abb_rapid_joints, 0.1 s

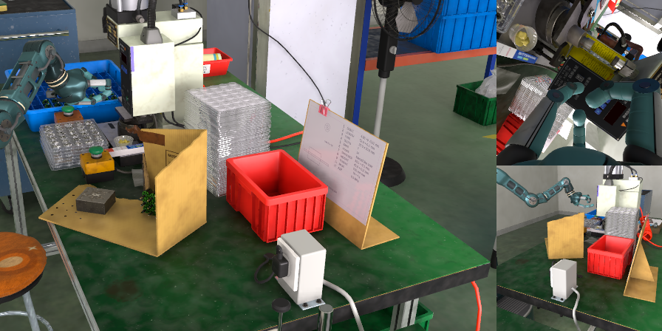R joints -49 42 79 -14 -95 25, 586 441 222, 88 32 -35, 33 11 94, 10, tips 0 0 153, 17 10 113, -17 10 113. Torso joints 657. Camera 142 -1334 885, 40 80 -44, 90 -44 3
MoveAbsJ [-49.1,42.1,79.4,-13.6,-94.7,25.1], vmax, fine, tool0;
g_MoveTo 9.7;
Set_thumb [0.0,0.0,152.8];
Set_index [17.0,9.8,112.6];
Set_middle [-17.2,9.9,112.6];
Set_torso [656.9];

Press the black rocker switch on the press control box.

MoveAbsJ [-49.0,42.0,79.5,-13.6,-94.7,25.1], vmax, fine, tool0;
g_MoveTo 10.0;
Set_thumb [0.0,0.2,152.6];
Set_index [17.2,9.8,112.5];
Set_middle [-17.3,9.9,112.5];
